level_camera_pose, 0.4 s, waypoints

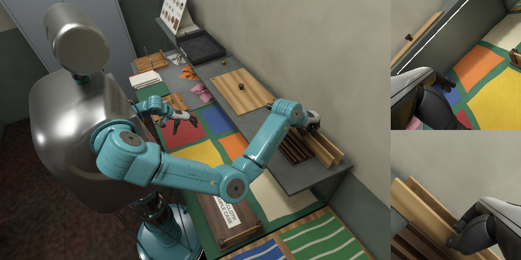R 329 681 572, 11 99 5, 92 -12 37, 0, tips 14 39 124, 16 54 124, 3 54 125. L -155 840 790, 0 100 0, -94 0 -35, 96, tips 15 12 123, 21 -106 124, 4 -106 125. Base. Camera 1064, -9 73 68, 99 12 0
R582670393511599505592488537000t500500500i500500500m500500500 L461710447500600500406500465096t500500500i500500500m500500500 B500500500

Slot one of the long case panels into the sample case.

R582662393511599504592488538000t505528487i503484493m502490495
